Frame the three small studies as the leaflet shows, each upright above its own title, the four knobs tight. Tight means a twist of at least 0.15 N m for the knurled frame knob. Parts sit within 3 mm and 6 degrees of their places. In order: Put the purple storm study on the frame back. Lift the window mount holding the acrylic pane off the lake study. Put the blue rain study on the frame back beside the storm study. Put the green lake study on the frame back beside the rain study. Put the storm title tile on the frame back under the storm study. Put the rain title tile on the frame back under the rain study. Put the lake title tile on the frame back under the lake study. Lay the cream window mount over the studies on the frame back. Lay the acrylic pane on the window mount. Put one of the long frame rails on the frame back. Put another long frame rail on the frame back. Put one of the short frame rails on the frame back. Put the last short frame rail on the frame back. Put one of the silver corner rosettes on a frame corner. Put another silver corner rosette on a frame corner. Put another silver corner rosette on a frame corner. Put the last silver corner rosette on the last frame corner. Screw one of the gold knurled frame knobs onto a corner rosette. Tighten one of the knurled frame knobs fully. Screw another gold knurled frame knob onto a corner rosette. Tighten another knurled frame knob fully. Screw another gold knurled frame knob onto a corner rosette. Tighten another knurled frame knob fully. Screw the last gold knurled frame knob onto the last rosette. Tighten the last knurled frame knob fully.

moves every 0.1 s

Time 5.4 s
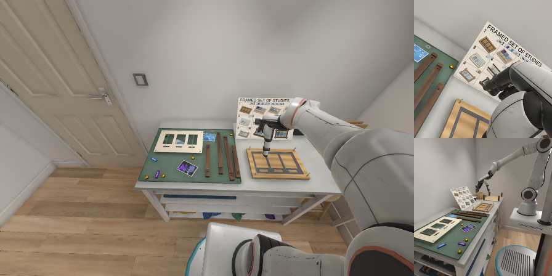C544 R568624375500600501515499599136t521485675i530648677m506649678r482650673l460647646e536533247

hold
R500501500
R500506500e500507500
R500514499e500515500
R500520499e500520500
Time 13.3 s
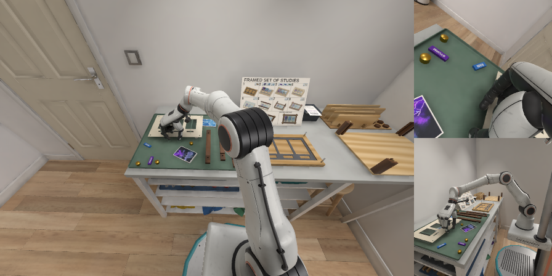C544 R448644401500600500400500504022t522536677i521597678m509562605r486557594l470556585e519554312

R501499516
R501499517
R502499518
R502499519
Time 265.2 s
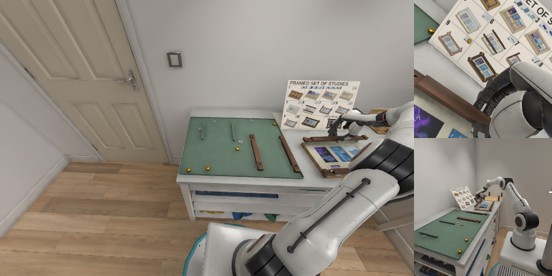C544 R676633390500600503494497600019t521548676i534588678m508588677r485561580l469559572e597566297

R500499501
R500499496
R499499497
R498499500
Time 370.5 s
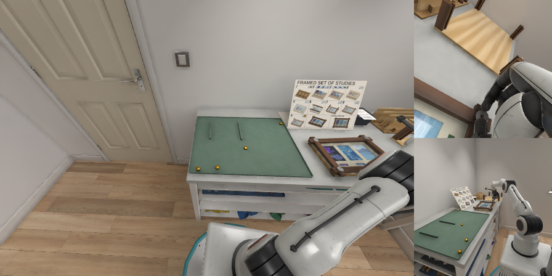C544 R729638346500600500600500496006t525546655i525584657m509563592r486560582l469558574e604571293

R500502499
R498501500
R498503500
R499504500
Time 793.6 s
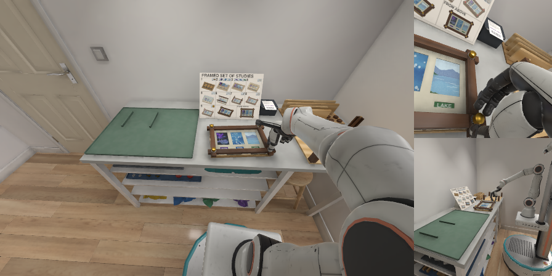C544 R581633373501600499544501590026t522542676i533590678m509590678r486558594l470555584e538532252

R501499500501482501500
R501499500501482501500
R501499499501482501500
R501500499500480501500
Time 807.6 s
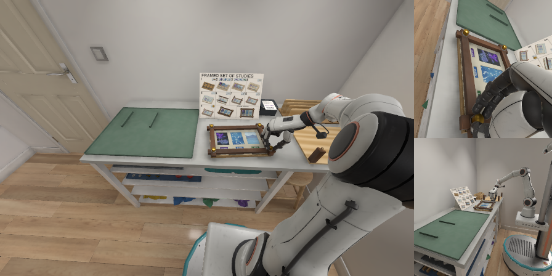C544 R581633373500600499417500556013t521547676i534580678m509583677r486557587l470557578e556536280

R500499499502545499500t501507498i499495498r500501496l500501497
R500499499502543499500t501508498m500497499r499501496l500501497
R500499499501537499500m500496499r499501496l500501497
R500498499501531498500l500501497
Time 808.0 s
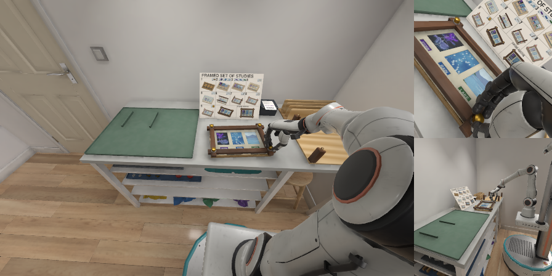C544 R581633373499600499467501594012t521548676i534580678m509583677r486558582l469558574e545532265

R500499499501526498500i499494498r500502498l500501498
R500499499501525498500
R500499499501524498500
R500499499501521499500r499502499
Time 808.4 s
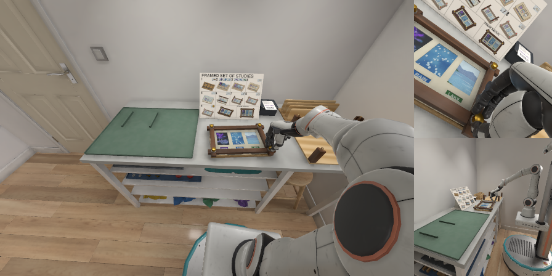C544 R581633373499600499505501600012t521548676i534580678m509583677r486560580l469559573e539532257

R500499499501519499500
R500499499500518499500
R500499499500518499500
R500499499500518499500
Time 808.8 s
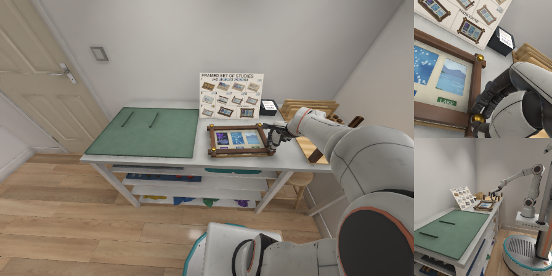C544 R581633373499600500533500594012t521548676i534580678m509583678r485561580l469559572e538532252

R499499499500518499500
R500499500500519499500m499495498
R500499500500520499500
R500499499500520499500
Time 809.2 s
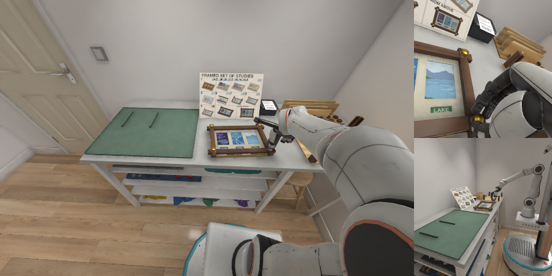C544 R581633373500600501558500581011t521548676i534580678m509583677r485561580l469559572e538532252

R500499499500520500500m500496498
R500499500499520500500
R500500500499528500500t501507498i498493498m500495498
R500501499499537499500t501502500i499497499m500498499
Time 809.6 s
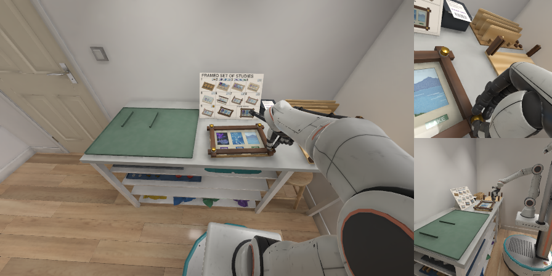C544 R581632374499600501579500562008t521550675i534578677m509581677r485561580l469559572e540532256

R500502499499542499500m500498500r500499502l501499502
R500502500499546500500r500498504l501499503
R500503500498548500500i500500501m500498500l501499504
R499503500498551500500t501501500r500499503l501499503
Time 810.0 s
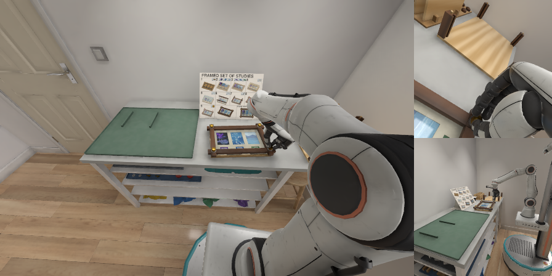C544 R582632373500600502600500492005t522551675i533575677m509580677r486559583l469558575e541533274

R499503499498554501500t500502500
R500504499499555501500i500499500m500497499
R500504499499555501500t500503500m500498500
R500504499499554502500i500499500
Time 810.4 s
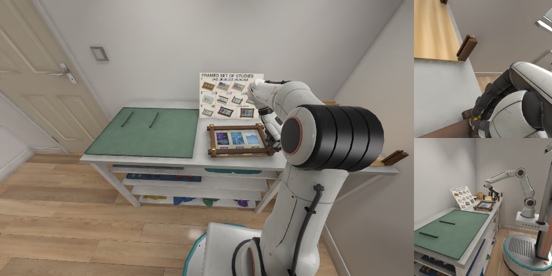C544 R582632373502600502562500422004t521552676i533574677m509580677r486559585l469557577e544541297

R500504499499554502500t501504499m500497499
R500504499499554502500i500499500
R500505499500554502500
R500505499501554502500
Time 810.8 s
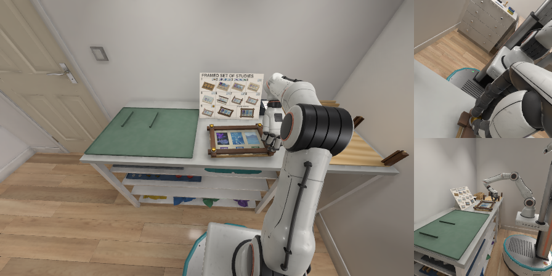C544 R581632373502600500485501401003t521552676i533574677m509580677r486559585l469557577e554549309

R500504499501552502500
R500504499501549502500
R500504499502546502500
R500504499502534502500
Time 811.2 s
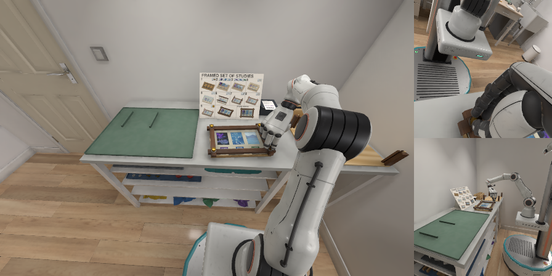C544 R581632373502600499422501437003t521552676i533573677m509580677r486559585l469557577e561550307

R500504499502515502500
R500504499502503502500
hold
Rt502504499
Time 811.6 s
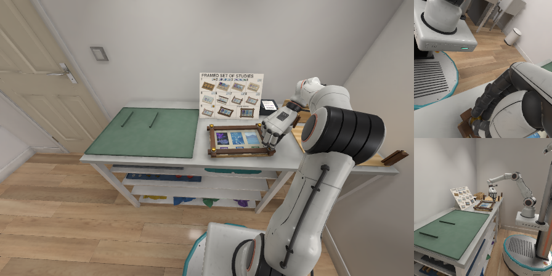C544 R581632373501600499414501449003t521552676i533573677m509580677r486559585l469557577e562548305

R500504500t501502500m500499500
Rt500499500m500501500
Ri500501500
Rt500498500i500502500m500502500
Rt500497500i500503500m500503500
Rt500495500i500505500m500504500
Rt500489501i501515501m500508501r500500503l500499502
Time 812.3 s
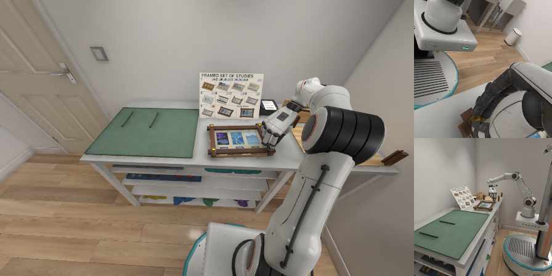C544 R581632373501600500414500448010t520547675i533575676m509584677r486559585l469557577e562548305

Rt501489501i501519501r500500504l500500504
Rt501493501i501519502r500501504
Rt501500501i500505501m500502500r500500503l500500502
Rt500504501i500498501r500500503l500500502
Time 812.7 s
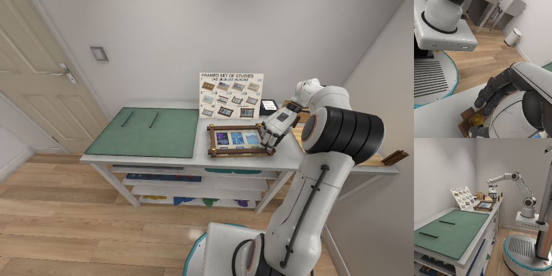C544 R581633373500600500414500448031t521540677i534594678m509590678r486559590l469557581e563549305

R499500499t500504500
R499501499500488500500i500497500r500499502l501500502
R499500499500470500500
R499499499500457500500r500499501l501499501
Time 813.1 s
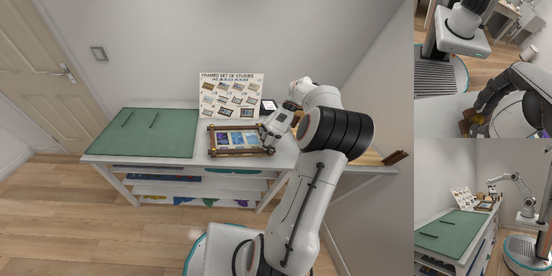C544 R581633373500600501433501426026t521543677i534590678m509590678r486558592l469557583e561550307

R499499500500451500500r500499501l501499501
R499499500499448500500r500499501
R499499500498447499500
R499499500499446498500
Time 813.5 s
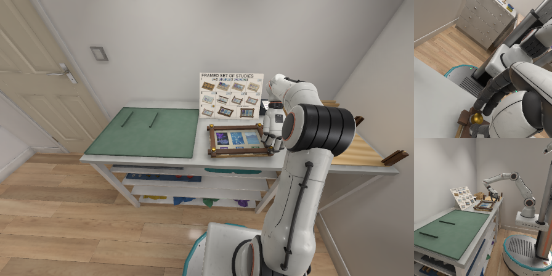C544 R581633373499600501494501400025t521543677i534590678m509590678r486557593l470556584e553549308

R499499500499445499500
R499498500499445499500
R500498500499444499500
R499498499500445499500
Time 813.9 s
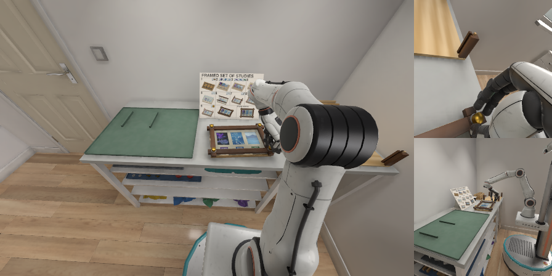C544 R581633373499600500576501435025t521543677i534590678m509590678r486557594l470556584e544540296

R499498499501446499500
R499498499501445499500
R499498499500447500500
R498498499501449500500
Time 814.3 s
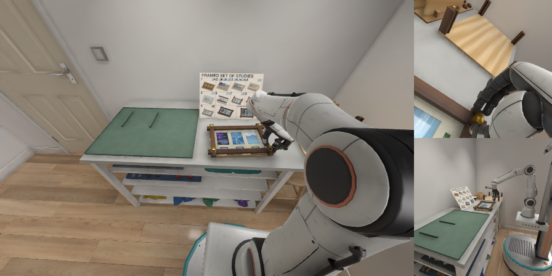C544 R581633374499600499600501501025t521543677i534590678m509590678r486557594l470556584e541533273

R499498498502453500500
R499498498502457500500
R500498499501463500500
R500498499501471500500
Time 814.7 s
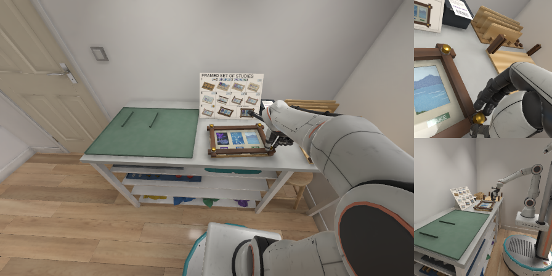C544 R581633373500600498575501566025t521543677i534590678m509590678r486557594l470556584e540532256

R501499499502478501500
R501499499502480501500
R501499499501480500500
R501499499501481500500
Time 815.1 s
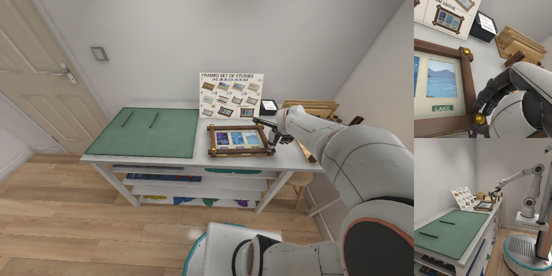C544 R581633373501600499552501585025t521543677i534590678m509590678r486557594l470556584e538532252

R501499499501481501500
R501499499501482501500
R501499500501482501500
R501499500501482501500
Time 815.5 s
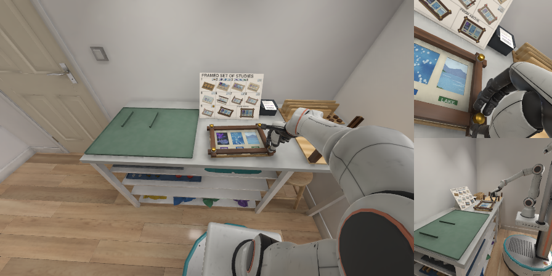C544 R581633373500600499526500596025t521543677i534590678m509590678r486557594l470556584e538532253

R501499500501482501500
R500499499500482501500
R500500499500480501500
R500499500500477501500
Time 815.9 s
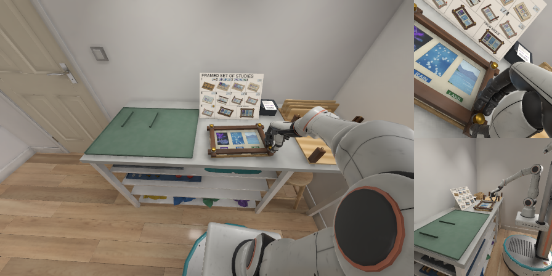C544 R581633373501600500502500600025t521543677i534590678m509590678r486557594l470556584e539532256

R501499500501475501500
R501499500501475501500
R501500499500471501500
R500501500499465501500
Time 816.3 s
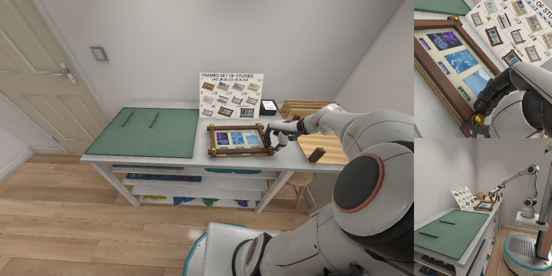C544 R581633373501600501462500593025t521543677i534590678m509590678r486557594l470556584e544532265

R501501500499461501500
R501501500499456502500
R501500499498452502500
R501500500498464501500
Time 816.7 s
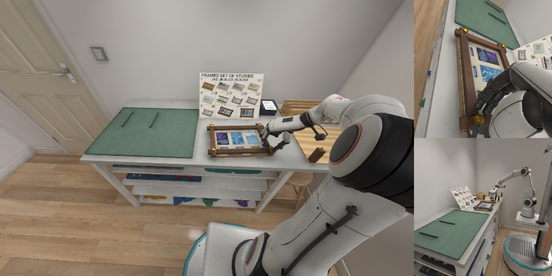C544 R581633373501600502410500545025t521543677i534590678m509590678r486557594l470556584e555536280

R500500500
R500500499498497501500
R500500499499500501500
hold
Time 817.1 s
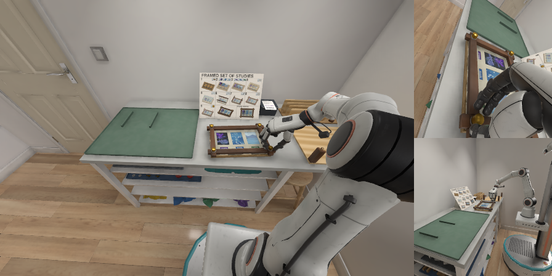C544 R581633373500600501408500539025t521543677i534590678m509590678r486557594l470556584e558538285

Rt500501500i500498500m500499500
Rt500505500i500494500m500495500
Ri500494500
Rt500505500i500494500m500495500
R499499499t500500499i500494500m500495500
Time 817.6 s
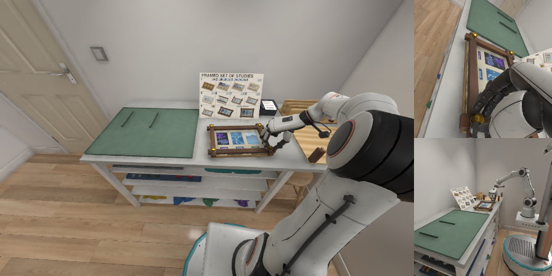C544 R581633373500600500408500539018t521546677i534584678m509586678r486557594l470556584e558538285

Ri500494500m500495500
Ri500493500m500498500
Rt500503499i500498499
Rt501508498i499498498m500498498r500500499l500500499
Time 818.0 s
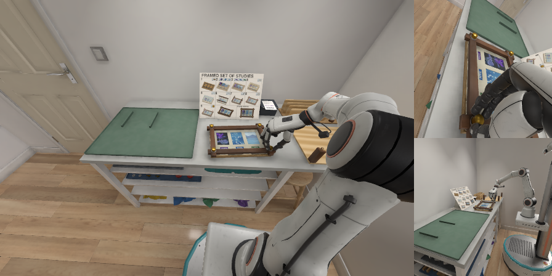C544 R581633373500600500408500539014t521544676i534578679m509582678r486557594l470556584e558538285

Rt501511498i499497498m500496498r500500496l500500496
R500499499500501500500t501509498l501501496
R500499499500515500500i499496499r500500496l501501496
R499499499500536500500r500500496l501501497
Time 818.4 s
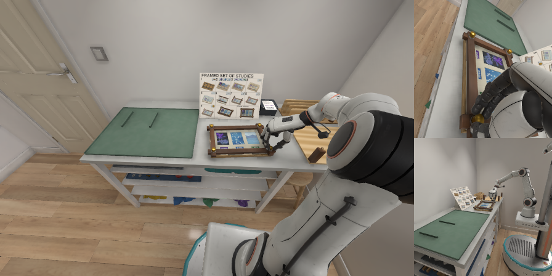C544 R581633373500600500411500546012t521546676i534579678m509582678r486557589l470557580e557537283

R499499499501546499500r500501496l501501497
R500499499501544499500t501510498i499496498m499495498r500501496l500501497
R500498499501541499500t502511497i499495498m499494497r500501496l500501497
R500499499502535499500r500501496l500501497
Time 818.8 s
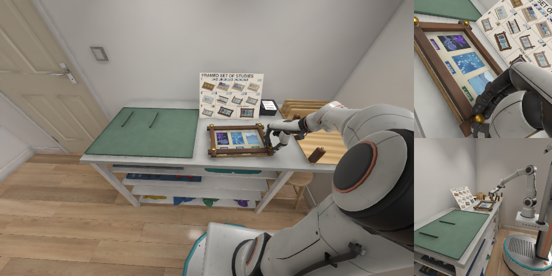C544 R581633373499600498458501591012t521547676i534578678m509582678r486558584l470558576e546533267

R500498499502529498500r500501496l500501497
R500498499501526498500r499501497
R499499499501525498500
R500498499501524499500r499502499l500501499
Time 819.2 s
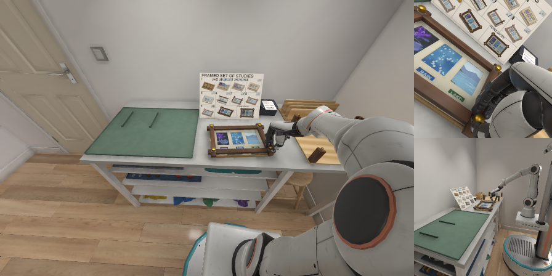C544 R581633373499600499498501600011t521548676i534579678m509583678r486559580l469559573e540532258

R500498499501521499500
R500499499500518499500
R499498499500518499500
R499498499500518499500
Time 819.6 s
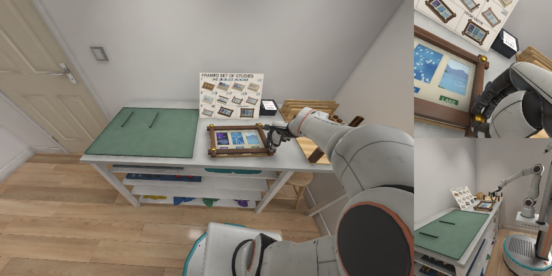C544 R581633373499600500528501596011t521548676i534579678m509583678r485560580l469560572e538532253

R499499499500518498500
R499499499500518498500
R499499499500518499500
R500499499500519500500
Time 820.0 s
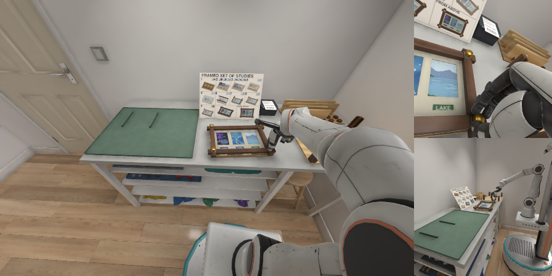C544 R581633373499600500553500585011t521549676i534579678m509584678r485560580l469560572e538532251

R500499499500520499500t501507499i498494498m500491497r500501499
R499499499500520499500
R499499499499522499500
R500499499499530499500
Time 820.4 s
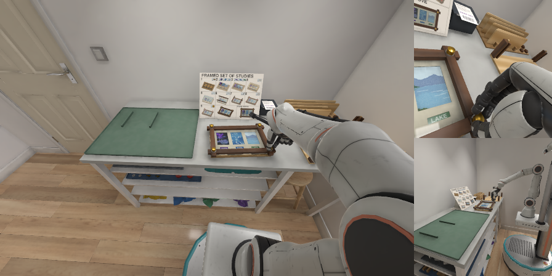C544 R581633373499600501573500568011t522549676i534579678m509584679r486561579l469560572e539532254

R500499500499538499500
R500499500499543499500
R500499499499548499500
R500500499499551500500
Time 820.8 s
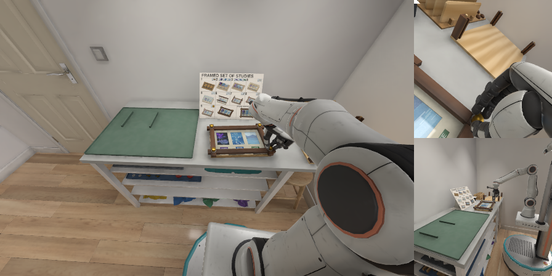C544 R581633373500600501599500516011t522549676i534579678m509583679r486561579l469560572e541533269

R499500499499554500500
R499502499498554500500t500503499i499496499m500495498l501499500
R499503500498555501500t500501499i500499499m500497498r500499502l501498502
R499504500499555501500r500499504l501498503
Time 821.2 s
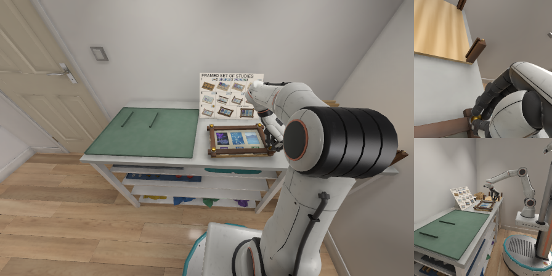C544 R581632373501600502573501432005t522551676i533576677m509581677r486560580l469559573e543539293

R499504499499554501500r500499504l501499504
R500504499499555501500r500499503l501499503
R500504499499555502500t499501500
R499504499500554502500i500500501
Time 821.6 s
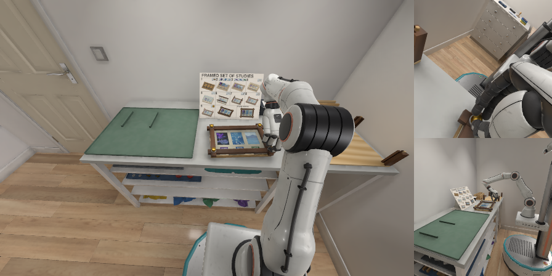C544 R581632373502600500499501400006t522551675i534576676m509580676r486559584l470557577e552548308

R499504499501552501500r500500501
R499504499501551501500
R499504499501549502500
R500504499501545502500
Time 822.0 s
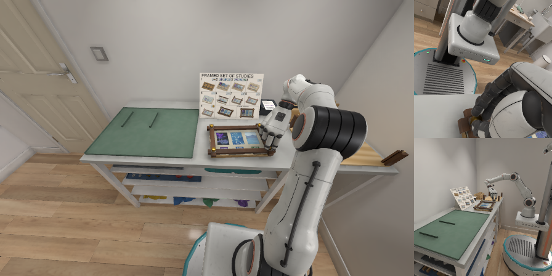C544 R581632373502600500437501422005t522550676i533575677m509580676r486559585l470557577e560550308

R500504499501528502500
hold
R499504499502502501500
R499504499501500501500
